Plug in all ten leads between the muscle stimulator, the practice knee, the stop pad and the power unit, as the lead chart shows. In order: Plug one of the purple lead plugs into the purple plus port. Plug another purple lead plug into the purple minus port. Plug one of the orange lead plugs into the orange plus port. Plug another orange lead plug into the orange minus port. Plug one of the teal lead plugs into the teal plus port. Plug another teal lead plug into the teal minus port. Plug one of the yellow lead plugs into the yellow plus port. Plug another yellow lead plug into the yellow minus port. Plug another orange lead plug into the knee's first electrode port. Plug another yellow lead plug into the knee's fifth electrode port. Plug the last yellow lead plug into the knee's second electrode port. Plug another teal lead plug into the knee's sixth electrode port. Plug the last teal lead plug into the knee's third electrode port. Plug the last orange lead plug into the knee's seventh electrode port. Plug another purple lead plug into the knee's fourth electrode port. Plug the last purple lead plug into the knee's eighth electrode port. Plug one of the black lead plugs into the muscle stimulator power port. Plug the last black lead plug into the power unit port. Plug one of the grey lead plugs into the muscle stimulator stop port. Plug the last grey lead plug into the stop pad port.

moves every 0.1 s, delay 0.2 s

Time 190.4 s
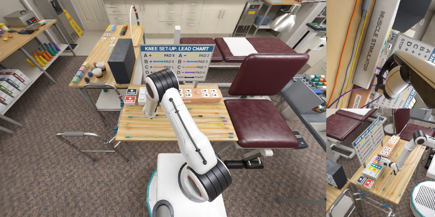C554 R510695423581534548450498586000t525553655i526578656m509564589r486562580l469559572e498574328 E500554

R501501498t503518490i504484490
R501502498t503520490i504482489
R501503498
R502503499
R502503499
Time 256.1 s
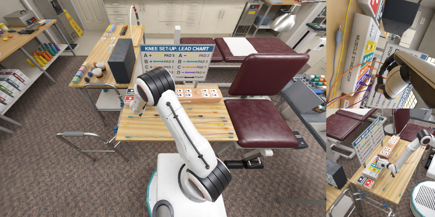C554 R493682421581536546451499587000t525553655i528578656m509564589r486562579l468559572e493565318 E500554

R506505502t502519490i502482490
R503501500t502517491i501484491
Rt501513494i501488494m500501499r500500499l500501500
Rt501510495i500491495
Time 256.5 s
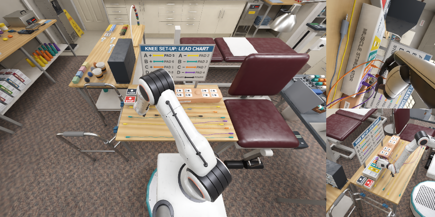C554 R497686423581534547450499586000t524553655i526578656m509564589r486562579l468559572e494570322 E500554

Rm500500499
Ri501491495m500499500l501500500
hold
hold
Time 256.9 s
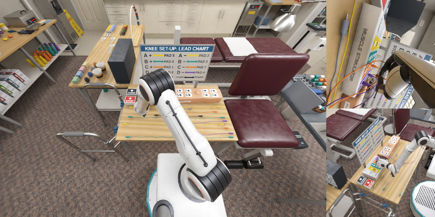C554 R497686423581534548450499586000t524553655i526578657m509565588r486562578l468560571e494570323 E500554

hold
hold
hold
hold
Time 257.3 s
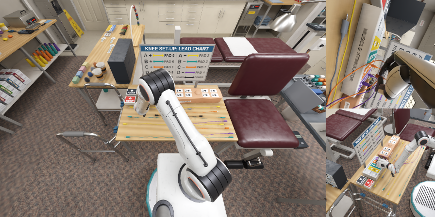C554 R497686423581534548450499586000t524553655i527578657m509564588r486562578l468560571e494570323 E500554

hold
hold
hold
R501500499
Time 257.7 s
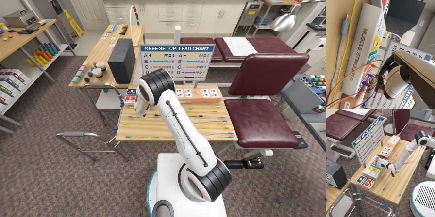C554 R497686423581534548450499586000t524553655i527578657m509564588r486562578l468560571e494570323 E500554

R501505498501500501500
R500509498501500503500
R500510499501500503500
R500509499501500502500m500500501r500500501l501499501
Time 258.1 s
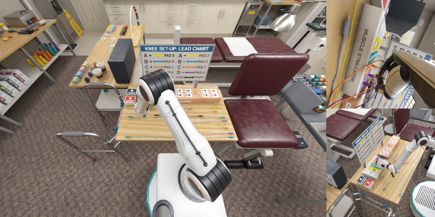C554 R497688423581535548450498586000t524553655i527578657m509564588r486562578l468560571e494571323 E500554

R501508499501500501500
R501506499
R501506499
R501506499
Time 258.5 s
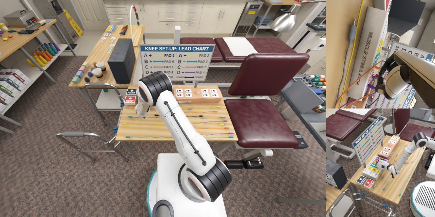C554 R496692423580536548450496587000t524553655i527578657m509564589r486561579l469559572e493574324 E500554

hold
Rt502512494i502488493
Rt502514493i502486492
Rt503516492i503484491
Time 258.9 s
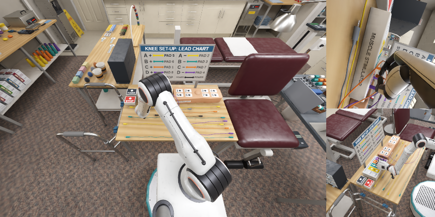C554 R496694423580536548450496586000t524553655i527578657m509564589r486561580l469559572e492576325 E500554

Rt503518491i503483490
R501500498t503516492i502484491
Rt502517491i496482489
Rt503518490i496481488
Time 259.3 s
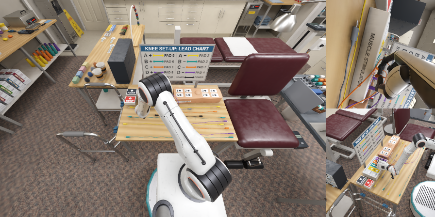C554 R496694424580536548450495586000t524554655i533579659m509564589r486561580l469559572e492576325 E500554

Rt504520489i497479486
Ri501477485
hold
Rt506518490i504479487
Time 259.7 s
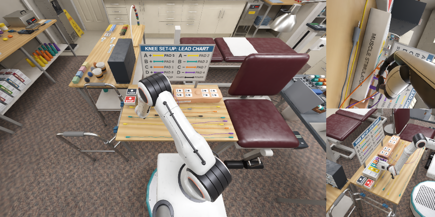C554 R496695423580536548450495586000t521555655i527580659m509564589r486561580l469559572e492576325 E500554

Rt504515493i503484491m500501499r499501499l500501499
Rt503510495i502488494m500501498r499501498
Rm500500499r500500499
R501498499l501500500
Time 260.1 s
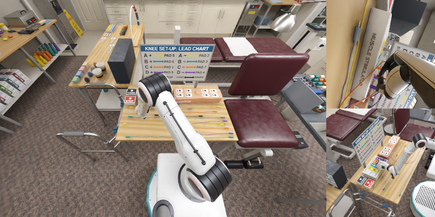C554 R496695423580536548450496586000t522554655i526579658m509564589r485562579l468560572e492576325 E500554

R501494499m500499501l501499501
R501491499
R501493499
hold
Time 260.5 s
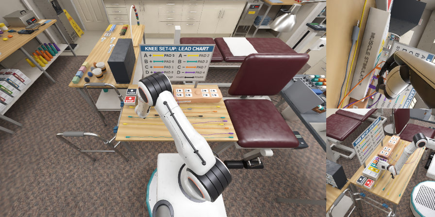C554 R496693423580536548450496586000t522554655i526578659m509564588r486561579l469560571e492575325 E500554

hold
hold
R500500498500500501500
R499502497500500502500
R499503498
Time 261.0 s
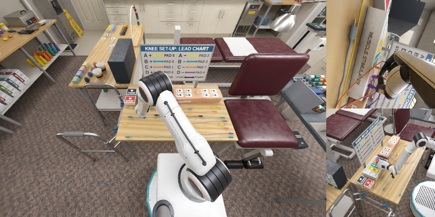C554 R497692423580536548450496586000t522553655i526578659m509564588r486561579l469559572e493574324 E500554

R500504498
R500505499
R501505499
Rt504512494i503487493
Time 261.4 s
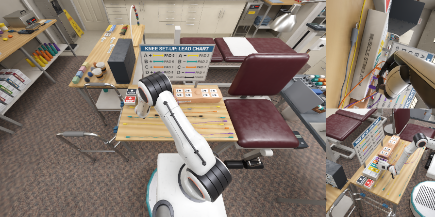C554 R496694422579538548450495586000t522553656i526578659m509564588r486561579l469559572e492575325 E500554

Rt504514493i503485491
Rt504516492i503484490
Rt505518491i504482489
Rt505521489i504479487
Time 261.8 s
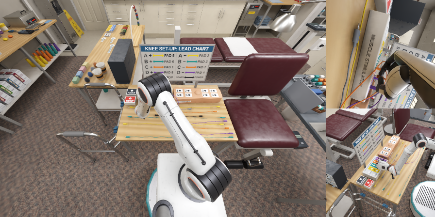C554 R496695423579537548450495586000t522553655i526578659m509564588r486561579l469559572e492576325 E500554

R501498499t505522488i505478486
R501495499
R501492499
R501492499t504518490i504482488
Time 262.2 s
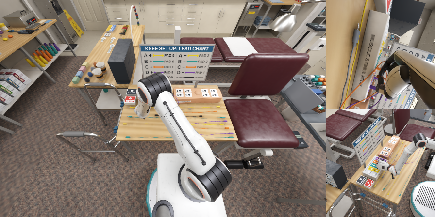C554 R496694422579538548450495586000t522554656i526578659m509564588r486561579l469559572e492575325 E500554

R501495499t504514493i503486492m500501499r499501499l500501499
Rt503511494i502488493
Rl501500500
Rm500500501
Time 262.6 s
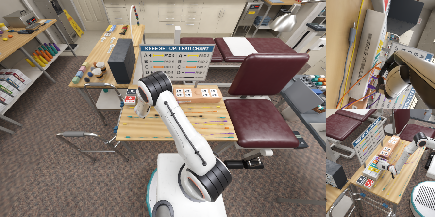C554 R496692422579538548450495586000t523553656i526578658m509564588r485562579l468560571e492573324 E500554

Rr500499501
R502500501
R503502503
R503504502
R502505500
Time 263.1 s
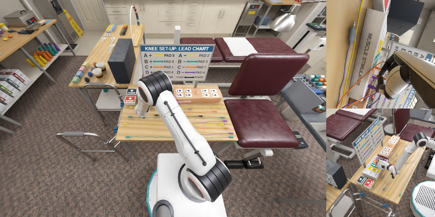C554 R496692423579538548450495586000t523553655i526578658m509565589r485561579l469560571e493574324 E500554

R501505499
R500504499
R500502499
Rt503512495
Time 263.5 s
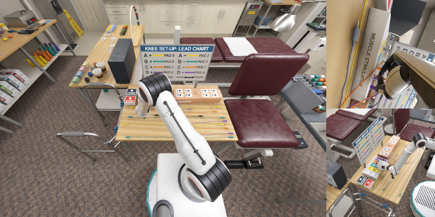C554 R496695423579537548450495586000t523553655i526578658m509565589r485561579l469560572e492576325 E500554

Rt503514493i503487492l500500501
Rt503516492i503485491
Rt504519491i504482489
R501500499t504521489i504480487l501500500
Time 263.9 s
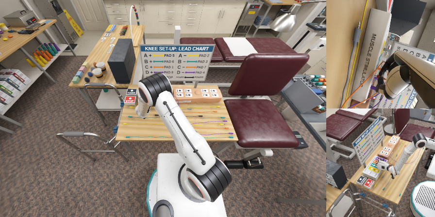C554 R496696423579538548450495586000t523553655i526578658m509565589r485561579l469560572e492576326 E500554

R501501498t505522488i505479486
R502502499
R502503499
R502503499
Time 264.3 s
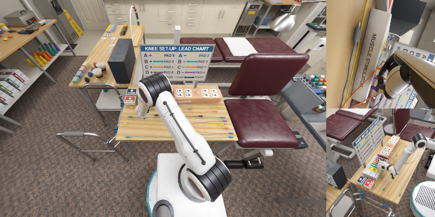C554 R496696423579538548450495586000t523553655i526578658m509565589r485561579l468560572e492576326 E500554

R501503498
hold
hold
hold
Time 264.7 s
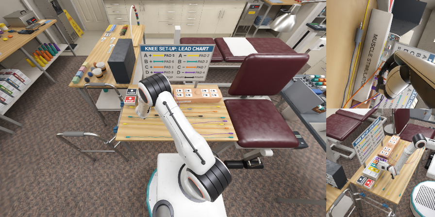C554 R496696423579538548450495586000t523553655i526578658m509565589r485561579l468560572e492577326 E500554

Rt504516491i504485490m500498504r500499502l501499502
Rt502504496i501497495m500500506r500499506l502497507
Rt501495499i499506498m500496512r500497511l501497510
Rt501493500i495507499m500498511r500498507l501498509
Rt501493501i497507500m500499510r500499504
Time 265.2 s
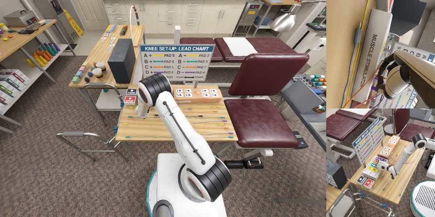C554 R496696424579538548450495586000t523554655i531579658m509563592r486560582l469558574e492577326 E500554

Rt500497500r500500503l500500503
Ri499500500l501500502
R501497500t500501500r500500503
R502492501500499501500r500499502
